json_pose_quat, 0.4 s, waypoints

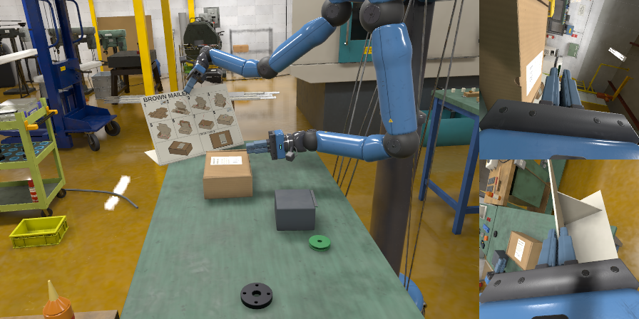R 689 -388 262, 44 66 -62, 43 -75 -50, 7. L 442 50 139, 100 -2 -9, 9 0 100, 9. Base. Camera 518 1299 616, -3 -92 -38, -100 5 -4
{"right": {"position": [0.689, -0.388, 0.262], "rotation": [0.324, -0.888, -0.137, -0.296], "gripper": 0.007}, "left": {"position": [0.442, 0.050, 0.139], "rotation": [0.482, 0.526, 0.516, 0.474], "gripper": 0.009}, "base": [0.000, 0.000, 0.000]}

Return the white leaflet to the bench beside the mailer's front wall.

{"right": {"position": [0.689, -0.388, 0.369], "rotation": [0.353, -0.884, -0.108, -0.286], "gripper": 0.000}}
